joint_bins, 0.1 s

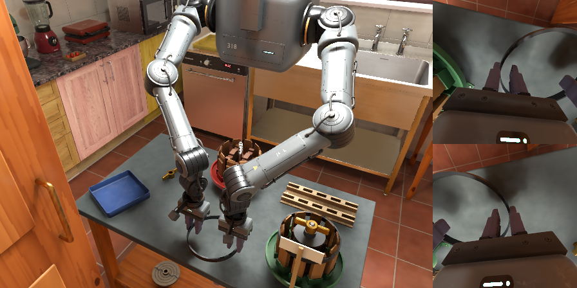R joints 68 -5 -120 52 -57 -2 -28, 480 -4 871, 1 -3 -100, 1 -100 3, 24. L joints 62 21 -100 67 -62 -18 -44, 478 149 872, 0 3 -100, 2 -100 -3, 24. Torso joints 774. Base. Camera 1083 413 1731, -72 -39 -58, -48 88 0

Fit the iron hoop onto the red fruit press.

128 128 128 128 128 128 128 58 128 128 128 128 128 128 128 58 128 127 128 128
